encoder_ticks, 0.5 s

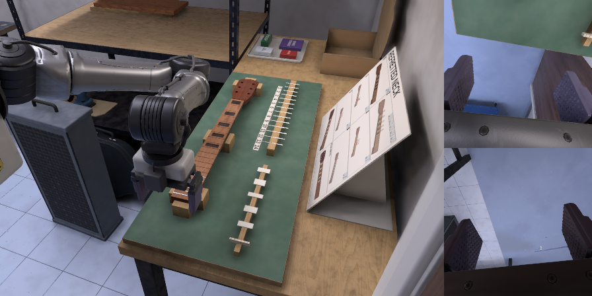R joints 117 68 -101 129 -74 94 -119, 380 -302 274, 0 0 -100, 0 -100 0, 94. L joints 67 44 -65 131 83 -107 -9, 382 169 161, 0 0 -100, 100 -2 0, 94. Torso joints 336. Base. Camera 612 -242 638, -23 75 -62, 96 28 -1
3375,2817,895,3514,1208,3119,692,94,2810,2553,1308,3542,2993,832,1945,94,336,0,0,2048

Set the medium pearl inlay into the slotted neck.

3375,2816,895,3513,1208,3119,691,94,2811,2553,1308,3542,2993,833,1944,94,336,3,141,2047
